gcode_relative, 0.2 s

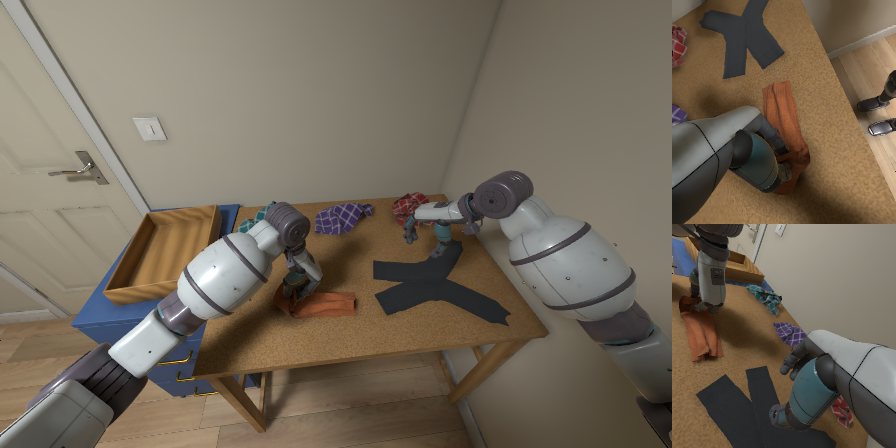R 634 -303 994, 0 -1 -100, 82 57 0, 55, tips 21 20 153, 30 96 155, 6 96 154. L 591 78 870, -15 53 -84, -23 80 55, 2, tips 23 -48 152, 31 -70 154, 6 -69 153. Base. Head -6 41. Camera 166 -8 1506, 75 -8 -66, -10 -99 0

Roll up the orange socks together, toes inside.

T1 G91 G1 X0.0 Y0.0 Z0.0 A0.0 B0.0 C0.0 S55.6
T2 G91 G1 X1.9 Y-8.4 Z-8.2 A2.4 B1.0 C-3.1 S0.0
